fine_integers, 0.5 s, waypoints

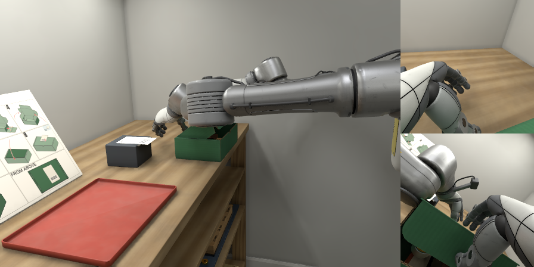R 682 -58 997, 42 11 -90, 87 23 43, 53, tips 13 16 134, 25 86 135, 6 86 135, -11 86 131. L 855 -21 918, 14 -63 -77, -97 -23 1, 73, tips 11 -7 134, 25 -96 135, 7 -96 135, -12 -97 131. Base. Camera 87 921 1226, 55 -79 -26, -83 -56 -4
68241,-5764,99665,17229,22412,5082,5315,1302,1649,13362,2506,8579,13531,623,8588,13520,-1117,8643,13088,85453,-2062,91770,20426,-16209,7354,7286,1144,-698,13398,2526,-9598,13534,653,-9611,13510,-1157,-9743,13129,0,0,0

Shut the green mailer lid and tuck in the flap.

68411,-5696,98527,17059,22148,5561,5035,1339,1796,13425,2516,8497,13542,643,8549,13482,-1116,8606,13095,85423,-2165,91607,20453,-16219,7405,7934,1052,-32,13272,2526,-9610,13534,652,-9620,13512,-1158,-9770,13129,8,-7,2
